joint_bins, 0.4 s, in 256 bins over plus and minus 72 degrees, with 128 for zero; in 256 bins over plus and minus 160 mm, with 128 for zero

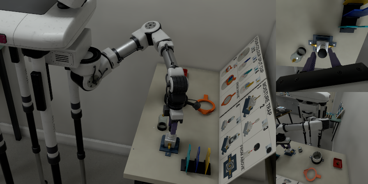R joints -51 108 87 122 -107 -83 -87, 632 -81 102, 0 1 -100, 28 -96 -1, 39. Torso joints 618. Base. Camera 635 -1119 1037, -12 80 -59, 98 18 4

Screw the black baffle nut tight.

129 126 127 128 129 126 45 0 128 128 128 128
